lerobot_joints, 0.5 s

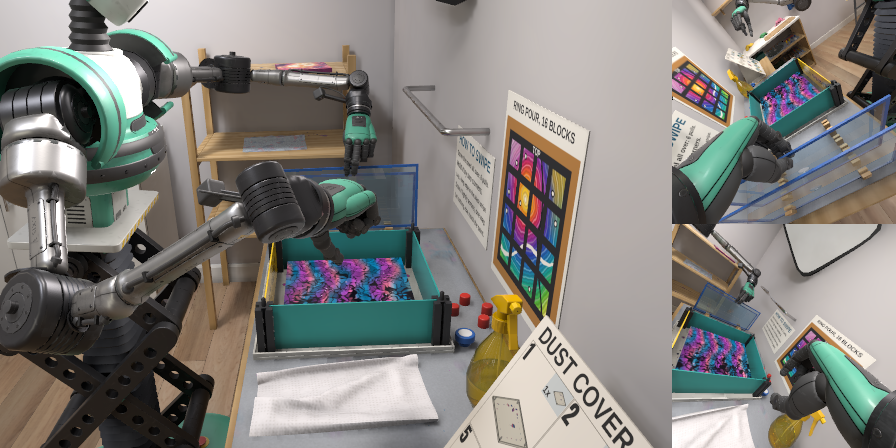R joints 14 46 24 100 103 -89 -53, 448 -348 299, 24 41 -88, 44 76 47, 17, tips 15 24 124, 16 69 126, 7 44 74, -10 40 66, -21 39 60. L joints 83 59 -83 73 125 -82 -80, 499 298 199, -9 -4 -100, 0 100 -4, 0, tips 15 -42 124, 24 -53 126, 6 -53 125, -10 -41 57, -22 -41 52. Torso joints 289. Base. Camera 414 -1032 613, 3 92 -39, 100 -4 -2
{"right_j1.pos": 13.6, "right_j2.pos": 45.6, "right_j3.pos": 24.4, "right_j4.pos": 99.8, "right_j5.pos": 102.6, "right_j6.pos": -88.8, "right_j7.pos": -52.5, "right_grip.pos": 18, "right_thumb_x.pos": 15.1, "right_thumb_y.pos": 24.4, "right_thumb_z.pos": 124.5, "right_index_x.pos": 15.6, "right_index_y.pos": 68.9, "right_index_z.pos": 125.9, "right_middle_x.pos": 6.6, "right_middle_y.pos": 43.8, "right_middle_z.pos": 73.8, "right_ring_x.pos": -9.8, "right_ring_y.pos": 40.5, "right_ring_z.pos": 66.0, "right_little_x.pos": -21.0, "right_little_y.pos": 38.9, "right_little_z.pos": 59.6, "left_j1.pos": 82.8, "left_j2.pos": 59.0, "left_j3.pos": -82.8, "left_j4.pos": 72.6, "left_j5.pos": 124.6, "left_j6.pos": -82.0, "left_j7.pos": -79.5, "left_grip.pos": 0, "left_thumb_x.pos": 15.1, "left_thumb_y.pos": -42.1, "left_thumb_z.pos": 123.9, "left_index_x.pos": 23.5, "left_index_y.pos": -53.1, "left_index_z.pos": 125.6, "left_middle_x.pos": 6.2, "left_middle_y.pos": -53.3, "left_middle_z.pos": 124.8, "left_ring_x.pos": -9.9, "left_ring_y.pos": -41.1, "left_ring_z.pos": 56.7, "left_little_x.pos": -21.5, "left_little_y.pos": -40.7, "left_little_z.pos": 51.5, "t1.pos": 288.5, "forward.pos": 0.0, "left.pos": 0.0, "turn_left.pos": 0.0}

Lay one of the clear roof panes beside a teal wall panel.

{"right_j1.pos": 13.7, "right_j2.pos": 45.6, "right_j3.pos": 24.4, "right_j4.pos": 99.6, "right_j5.pos": 102.6, "right_j6.pos": -88.8, "right_j7.pos": -52.7, "right_grip.pos": 17, "right_thumb_x.pos": 15.8, "right_thumb_y.pos": 24.3, "right_thumb_z.pos": 124.5, "right_index_x.pos": 15.5, "right_index_y.pos": 68.8, "right_index_z.pos": 125.8, "right_middle_x.pos": 6.6, "right_middle_y.pos": 43.8, "right_middle_z.pos": 73.9, "right_ring_x.pos": -9.9, "right_ring_y.pos": 40.6, "right_ring_z.pos": 65.4, "right_little_x.pos": -21.2, "right_little_y.pos": 39.4, "right_little_z.pos": 59.3, "left_j1.pos": 86.5, "left_j2.pos": 57.8, "left_j3.pos": -81.1, "left_j4.pos": 76.2, "left_j5.pos": 121.8, "left_j6.pos": -85.2, "left_j7.pos": -77.6, "left_grip.pos": 0, "left_thumb_x.pos": 22.7, "left_thumb_y.pos": -88.4, "left_thumb_z.pos": 91.2, "left_index_x.pos": 17.7, "left_index_y.pos": -28.1, "left_index_z.pos": 111.8, "left_middle_x.pos": 4.1, "left_middle_y.pos": -31.4, "left_middle_z.pos": 109.9, "left_ring_x.pos": -9.9, "left_ring_y.pos": -43.2, "left_ring_z.pos": 55.6, "left_little_x.pos": -21.5, "left_little_y.pos": -41.8, "left_little_z.pos": 50.5, "t1.pos": 288.6, "forward.pos": 0.0, "left.pos": -0.2, "turn_left.pos": 0.0}
